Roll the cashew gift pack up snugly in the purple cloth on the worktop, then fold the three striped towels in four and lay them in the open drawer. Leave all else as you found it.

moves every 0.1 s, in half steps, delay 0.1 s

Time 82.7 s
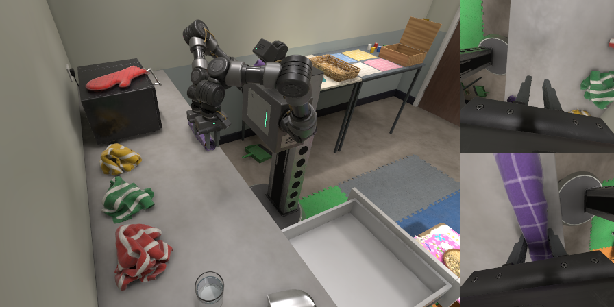C539 R467699547500600500591500542040e465592599 L489655458500600500409500458024e554584453

R477500549e471518554
R475500548
R475502548
R475500548e484512554
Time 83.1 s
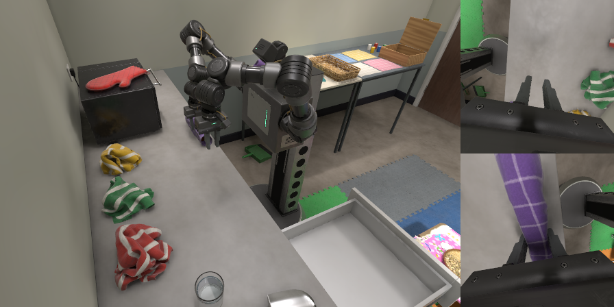C539 R462699557500600500591500542039e460595610 L489655458500600500409500458024e554584453

R476500550e479522557
R476500550e482522558
R476500550e484522557
R476500550e484524557
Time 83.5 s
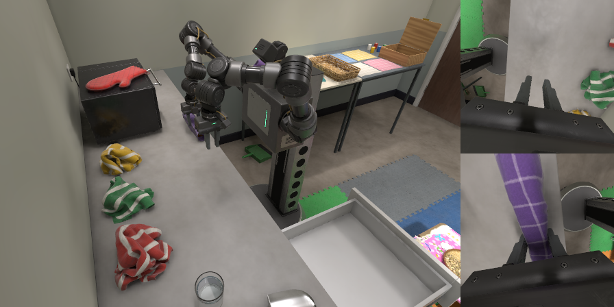C539 R457699567500600500591500542039e457599621 L489655458500600500409500458024e554584453

R475500548
R476500550
R477500549e495522554
R477500549e492530555
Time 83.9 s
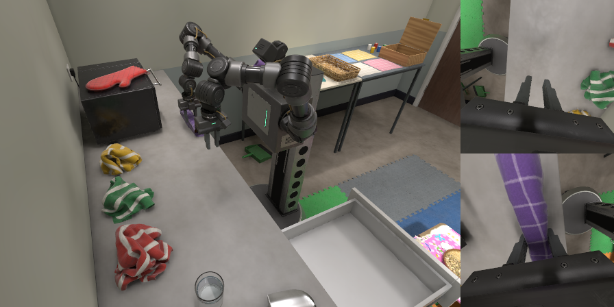C539 R452699577500600500591500542039e454603632 L489655458500600500409500458024e554584453

R479500544
R480500537
R486500527
R491500518
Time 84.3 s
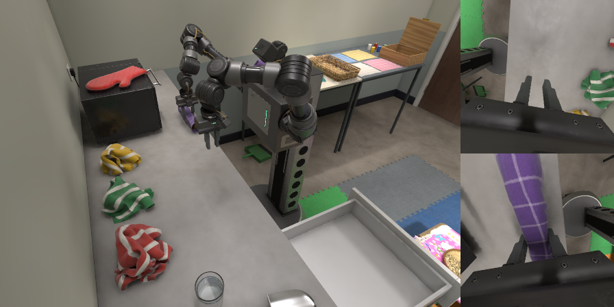C539 R448699585500600500591500542039e454607642 L488655458500600500409500458024e554584453

hold
R497502504
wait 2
R500500500500500500521
hold
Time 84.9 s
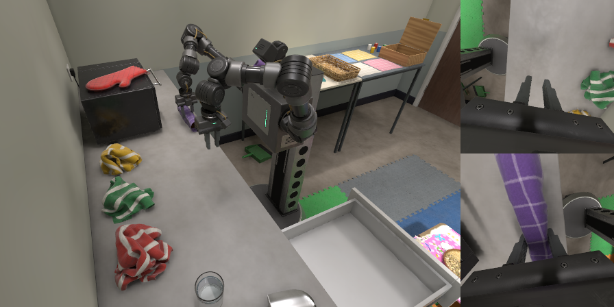C539 R447699587500600500591500542039e454608644 L489655458500600500409500458024e554584453

hold
hold
hold
hold
R500486500
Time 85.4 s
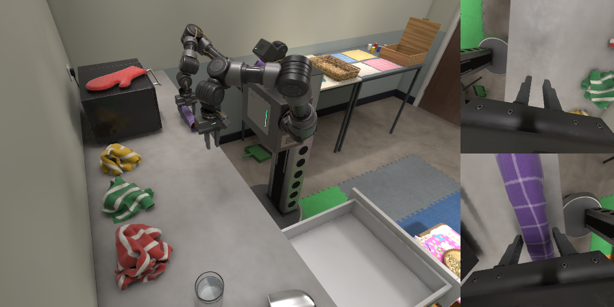C539 R447699587500600500591500542060e454608644 L489655458500600500409500458024e554584453

R500472500
R500452500
R502438499
R503420492
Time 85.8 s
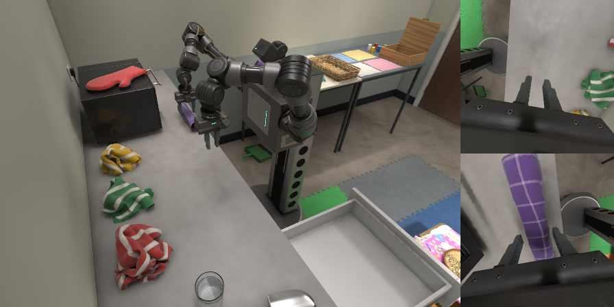C539 R447693587500600500591500542060e456606645 L488655458500600500409500458024e554584453

R508412480e539450488
R516426452
R525450425
R530464407
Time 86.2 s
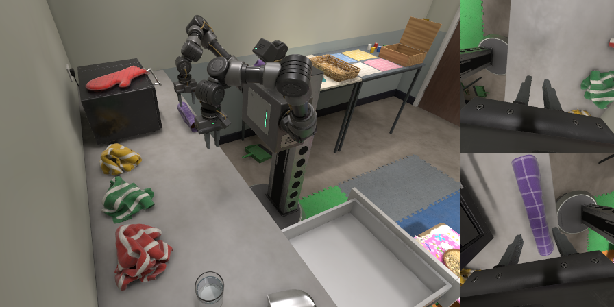C539 R448679583499600500591500542060e463597643 L489655459500600500409500458024e554584453

R530470407
R526474418
R523478433e513480440
R517482449
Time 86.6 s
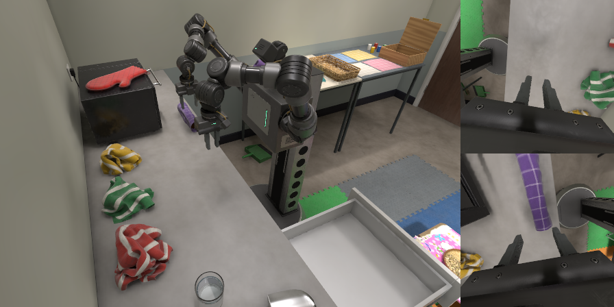C539 R455672563500600501591500542060e464592627 L489655458500600500409500458024e554584453

R512488465
R505494479
hold
hold
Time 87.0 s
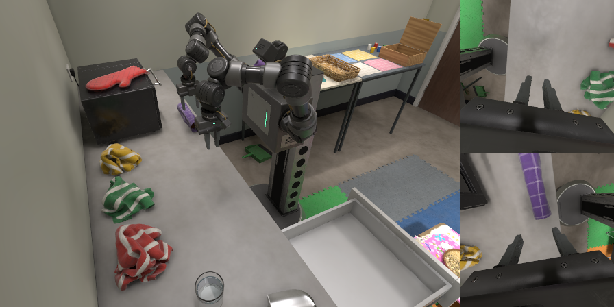C539 R457669557500600501591500542060e466589620 L489655458500600500409500458024e554584453

hold
hold
R500498500 L500498500
R500490500e501490502 L500490500e500490500
R500478500e501478502 L500478500e500478500
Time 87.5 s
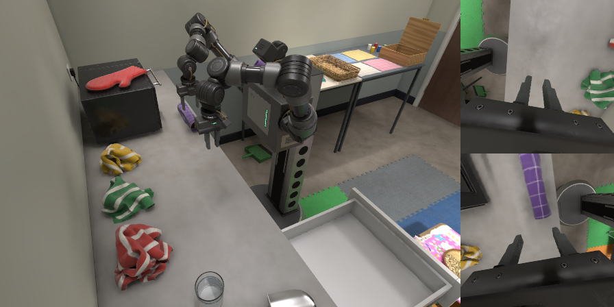C539 R457669557500600500591500542060e466589620 L489655458500600500409500458024e554584453

R501466502e500464500 L501466502e501466497
R503456501e500456500 L501456502e500456500
R502448499e503450501 L500448500e502450504
R500442500e504448500 L500442500e501448506
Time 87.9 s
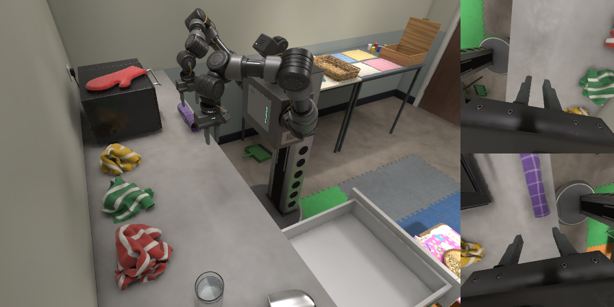C539 R457663557500600500591500542060e466583620 L489649459500600500409500458024e554578453

R500442500e504448500 L500442500e500450504
R500450500e503452501 L500448500e501452502
R500454500e500454500 L500454500e500454500
R500454500e500454500 L500454500e500454500
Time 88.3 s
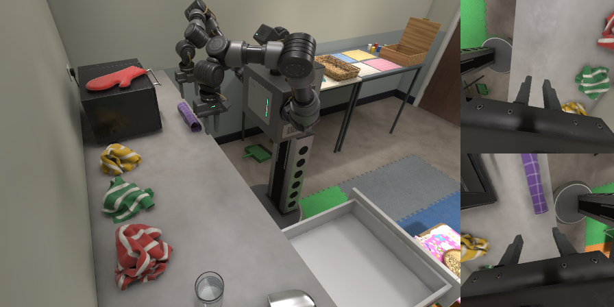C539 R457652557500600500591500542060e467573620 L489638458500600500409500458024e554567454

R500456500e498456501 L500458500e501456497
R500456500e498456501 L500456500e502456499
R500456500e500456500 L500456500e500456500
R500458500e500456500 L500456500e500456500
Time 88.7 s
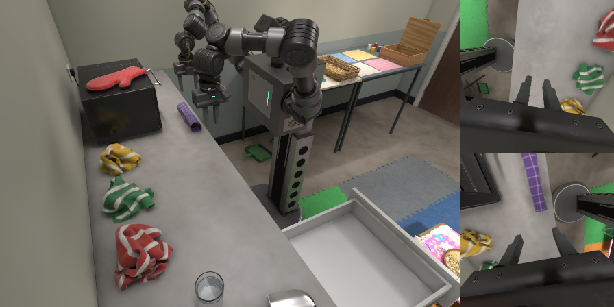C539 R457643557500600500591500542060e467564620 L489629458500600500409500458024e554558454

R500456500e500456500 L500456500e501456497
R501456502e498456501 L500458500e501456497
R500454500e500454500 L500456500e500454500
R500454500e500454500 L500454500e500454500
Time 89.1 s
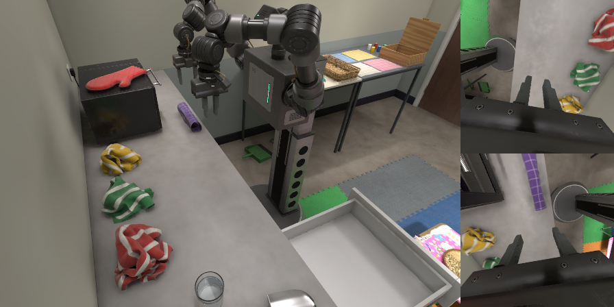C539 R457635557500600500591500542060e467555620 L489621458500600500409500458024e554549454

R500454500e500454500 L501452502e500454500
R501456502e500456500 L500454500e502456499
R500456500e500456500 L500456500e502456499
R500464500e496460500 L500464500e500458496
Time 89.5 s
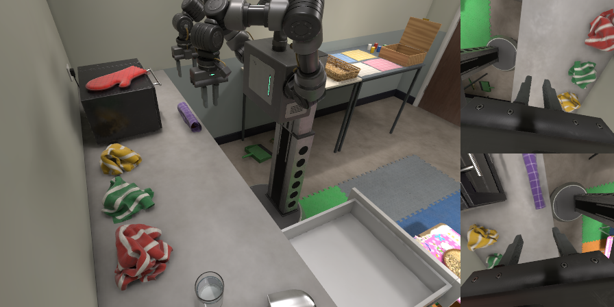C539 R457626557500600500591500542060e467546620 L489612458500600500409500458024e554540454

R500474500e493468499 L500476500e500468491
Re496482500 L500488500e499482494
R500496500
hold
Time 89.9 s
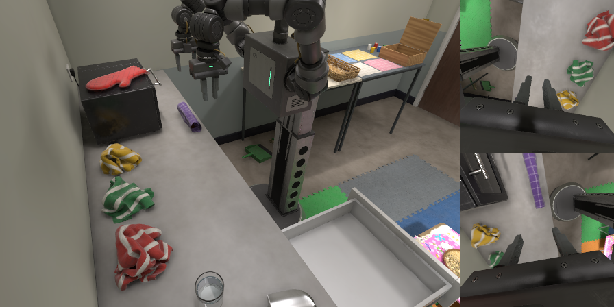C539 R457620557500600500591500542060e466539620 L489605458500600500409500458024e554534452

hold
hold
hold
L496510496500502504506
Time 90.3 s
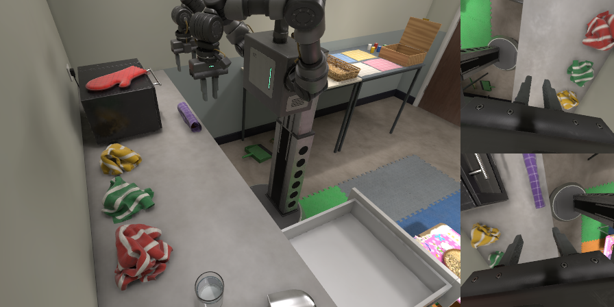C539 R457620557500600500591500542060e466539620 L488605458500600500409500458024e554534453

L487524491499504507500
L480542486497506513500
L472556480496508515500e495542445
L463572476495510521500e493554432
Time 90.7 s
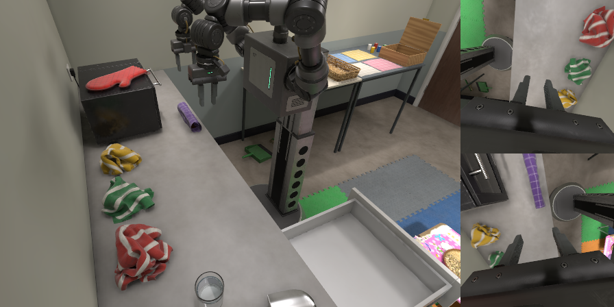C539 R457620557500600500591500542060e466539620 L486611457494600499408494461030e554536449

L456582470494514525500e491566427
L454586469494514528500e493572428
L454588469494514528500
L455588471494514528500
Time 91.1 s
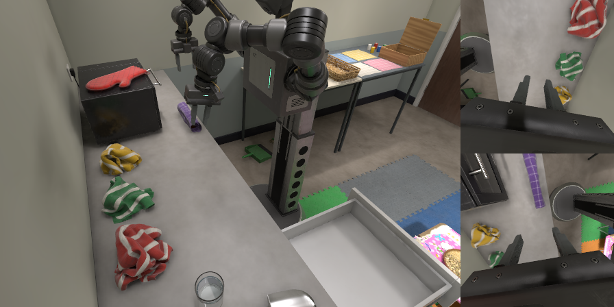C539 R457620557500600500591500542060e466539620 L477628451478597496408478469030e552549435

L455588471494516528500
L455588471494516528500
L454588469494514528500e496590446
L455588471494514528500e498592450
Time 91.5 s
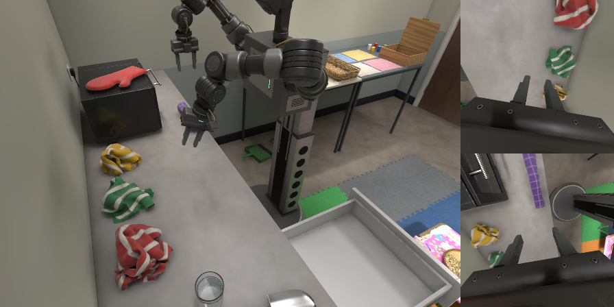C539 R457619557500600500591500542060e466539620 L469643446462592496410462479030e550563425

L454590469494514528500e500590455
L455586471494514528500e505594460
L457586472494514528500e509608460
L457586472494516528500e514602466
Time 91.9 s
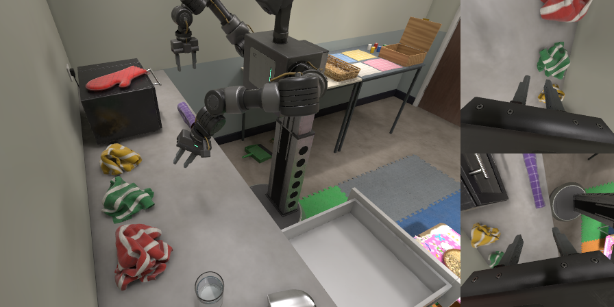C539 R457620557500600500591500542060e466539620 L459663439443582497418443490030e549581416

L456588470494514528500
L454590474495512522500
L454586480496508515500
L459578489
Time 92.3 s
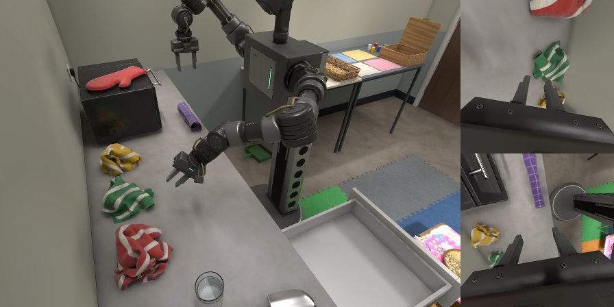C539 R457619557500600500591500542060e466540620 L450680434431572500428431499030e550600411

L464566495
L472550498e466530512
L479536499
L490518498
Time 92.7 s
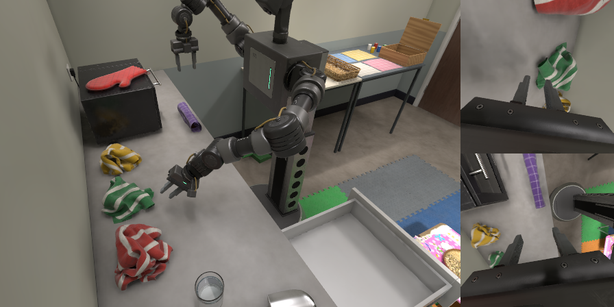C539 R456620557500600500591500542060e466539620 L443693433429571500429429500030e544610413

L497508499
hold
hold
hold
L497498504496504497494
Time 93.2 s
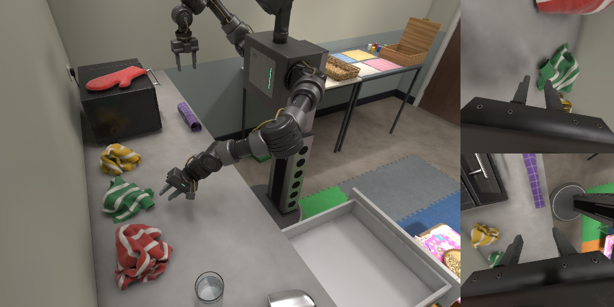C539 R457619557500600500591500542060e466539620 L442694433429571500429429500030e542611413

L495498507493506495500
L490498512489510492500
L486500518486514489500
L481498520481518485500
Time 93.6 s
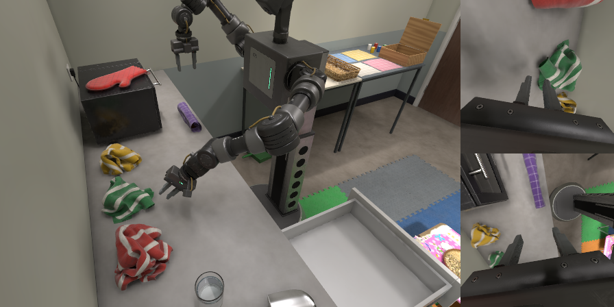C539 R457619557500600500591500542060e466539620 L441694434432573500427432507024e539610415

L478498524476520483500
L477498525475522481500e448484535
L479500526475524481500e449486536
L478498524475522481500e447482542
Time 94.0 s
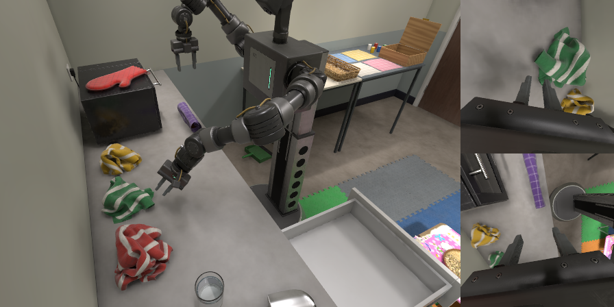C539 R457620557500600500591500542060e466539620 L437694439441581497422444528024e530606421

L478498524475522481500
L478498524475522481500e444484550
L477496525475522481500e449492550
L477496525475522481500e450496552
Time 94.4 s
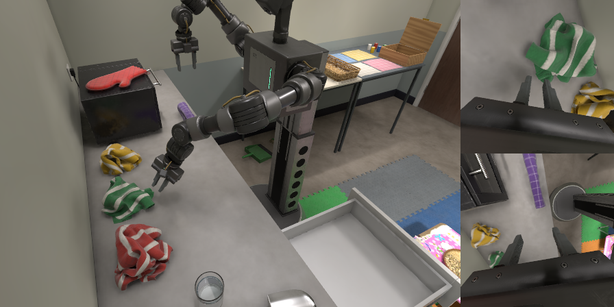C539 R457619557500600500591500542060e466539620 L433694444451587491422461549024e519603429

L478498522475522481500e447490560
L478498522475522481500e444486568
L478498522475522481500e451498564
L478496522475522481500e457508561
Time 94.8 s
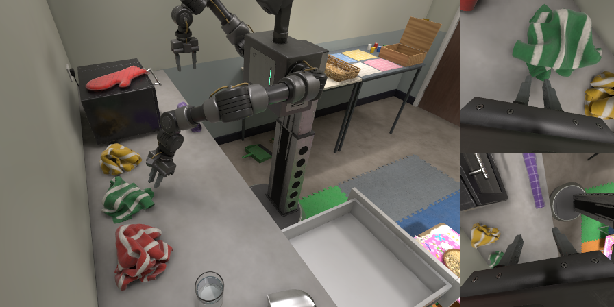C539 R457620557500600500591500542060e466539620 L428693448460590483427481566024e508601441

L478500520477522480500
L474512511485516483500
L472528498494510487500e470542548
L479536488500504491500
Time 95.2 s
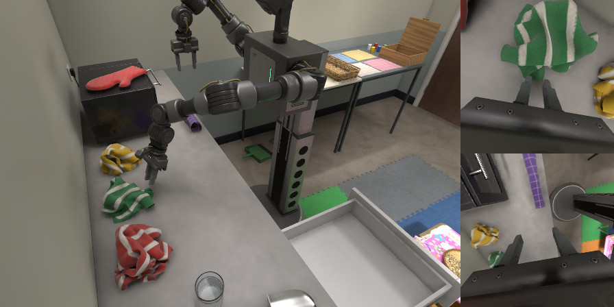C539 R457619557500600500591500542060e466539620 L423695451469592476436499576024e499603454

L484532486504502494500
L491516491
hold
hold
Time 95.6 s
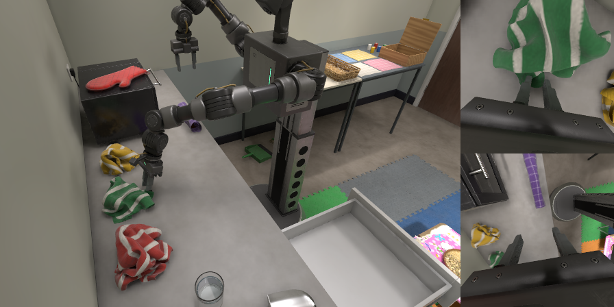C539 R456620557500600500591500542060e466539620 L420700449472593478437500577024e496611460

hold
hold
L498502501500506500500
L496502502501516497500
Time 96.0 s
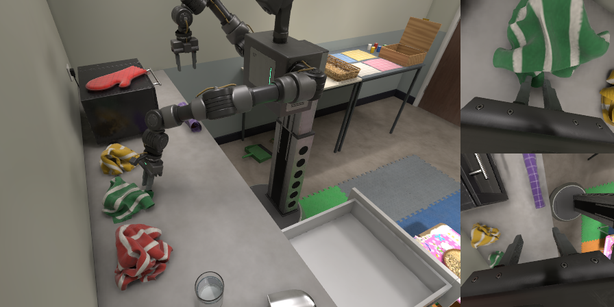C539 R457619557500600500591500542060e466539620 L420700449472593477437500578024e496611460

L497502504501526497500
L498502505501532497500
L497502508501536497500
L496502506501538497500
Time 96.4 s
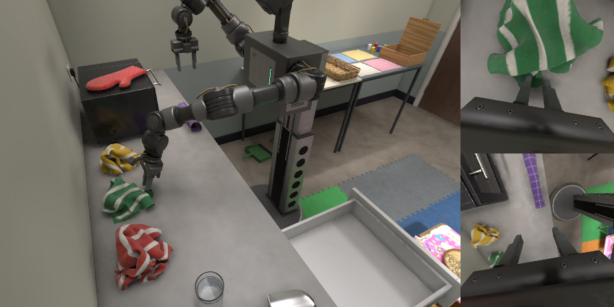C539 R457620557500600500591500542060e466539620 L420700450470594483452501588024e497610458

L496502506501538497500
L496504506501538497500
L496504506501538497500e503506492
L498504505500536496500
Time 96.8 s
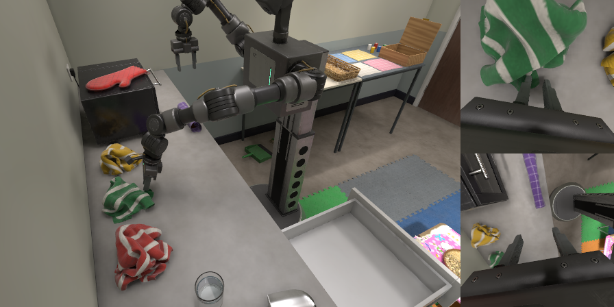C539 R457620557500600500591500542060e466539620 L419701452469595492477501597024e498610456

L499502507502536495500e500512500
Re500502500 L499502507501538497500
L498502505501538497500e498514501
L497502504501536497500
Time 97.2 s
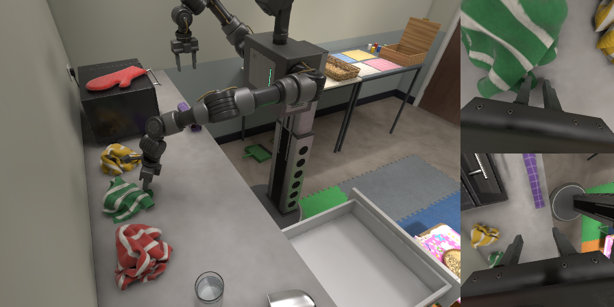C539 R457620557500600500591500542060e466540620 L418702453470595499499501600024e498612456

L499514503501524497500
L498518496
L498516492500504500500
L498508487
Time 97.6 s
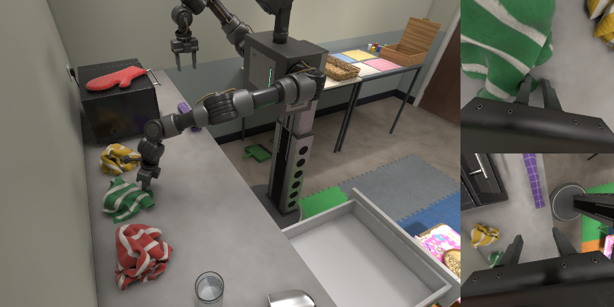C539 R457620557500600500591500542060e466540620 L418704453472596505517500599024e497615457

L500502491500500500500
hold
hold
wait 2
L500502500
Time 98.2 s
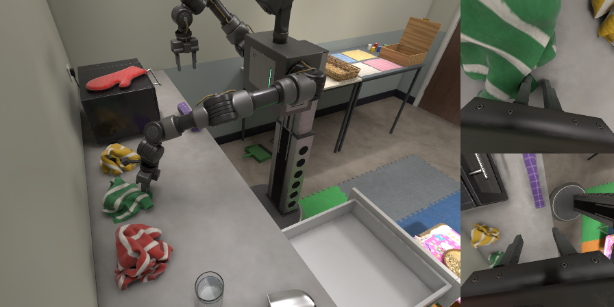C539 R457619557500600500591500542060e466540620 L418705451472596505517500598024e497616458

L498504501
L498506501
L498504501
L497504499
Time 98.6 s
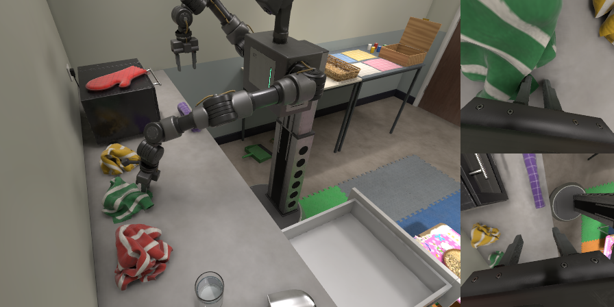C539 R457619557500600500591500542060e466540620 L418706451472596505517500598024e497617459

hold
L500502500
hold
hold
hold
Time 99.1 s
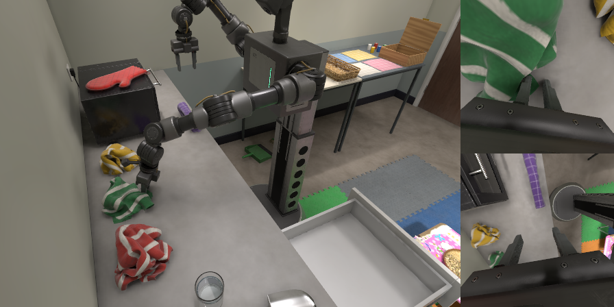C539 R457619557500600500591500542060e466540620 L417706451472596505517500599024e497617459

L500502500
hold
L500504500
hold
hold
L498506501
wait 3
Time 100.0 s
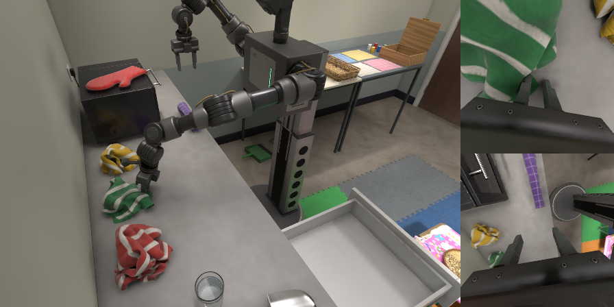C539 R457619557500600500591500542060e466540620 L417706451471596504517501599024e496618460

L500506500502500499494
hold
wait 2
L501504502500500500494
hold
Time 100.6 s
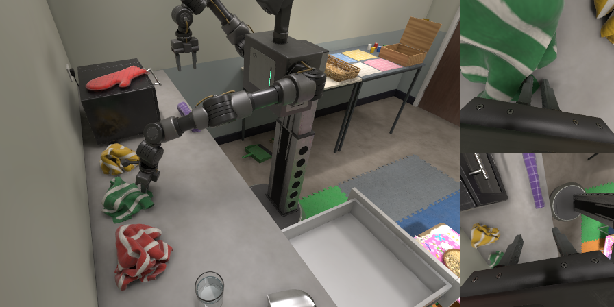C539 R457619557500600500591500542060e466540620 L417706451472596505517500599018e496618460

L500506500500500500496
L500506500
L501506502502500499497
hold
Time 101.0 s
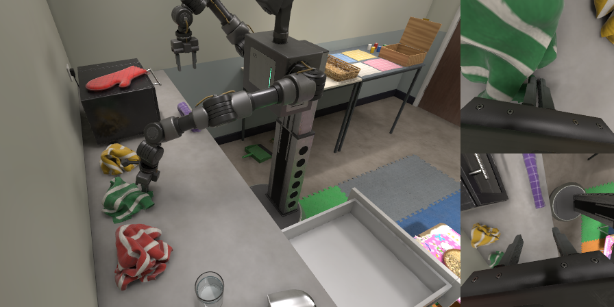C539 R457619557500600500591500542060e466540620 L417706451471596504517501599007e496618460

L500506500
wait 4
L500504500
hold
L500506500
hold
hold
L500504500
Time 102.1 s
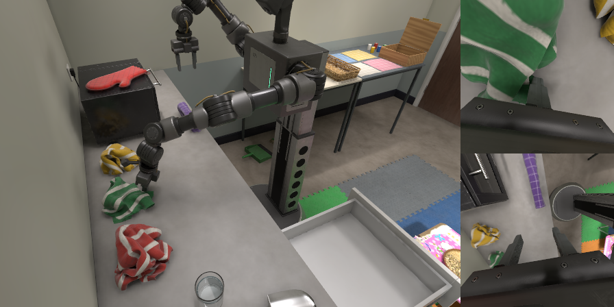C539 R457619557500600500591500542060e466540620 L417706451472596505517500599000e496618460

hold
L500506500
hold
hold
L500504500
hold
L500506500
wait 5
L500504500
hold
hold
L500506500
hold
hold
L500504500
hold
L500506500
hold
hold
hold
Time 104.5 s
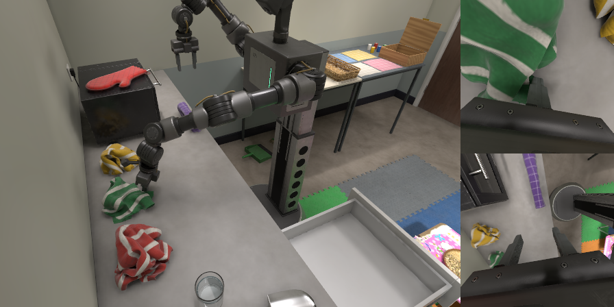C539 R457619557500600500591500542060e466540620 L417706451472596505517500599000e496618460

hold
hold
L500504500
hold
hold
L500506500
hold
hold
L500504500
hold
L500506500
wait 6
L501494502
L501482502
L501474502
